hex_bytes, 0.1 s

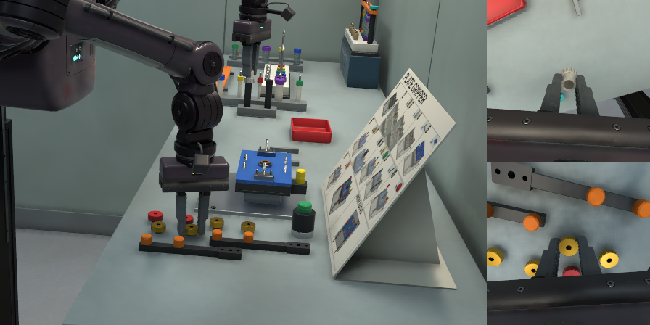R -58 506 1155, 0 100 0, -97 0 -25, 23. L 36 342 1728, 0 100 0, -48 0 -88, 17. Base. Camera 525, 2 32 95, 100 -6 0

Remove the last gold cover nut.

7FD80380A800800800FFF800800800800800800FFF800800800
